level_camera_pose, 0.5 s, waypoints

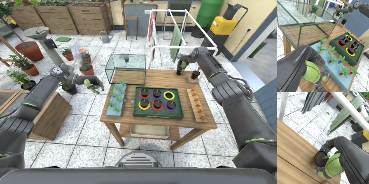R 328 501 621, 0 100 0, -2 0 100, 42, tips 15 17 124, 24 75 125, 6 75 125, -10 40 64, -21 39 57. L -227 460 374, 65 53 -54, -57 -14 -81, 10, tips 15 -29 124, 16 -64 125, 6 -43 75, -10 -40 66, -21 -39 60. Base. Head 0 52. Camera 549, 0 79 62, 100 0 0
R582625405500600500498500600042t500500500i500500500m500500500r500500500l500500500 L443615344565553446443486419010t500500500i500500500m500500500r500500500l500500500 B500500500 E500500

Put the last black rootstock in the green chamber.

R576616393500600500498500600027t501513498i499493499m500493498r500500496l500501496 Lt500499500r500500501
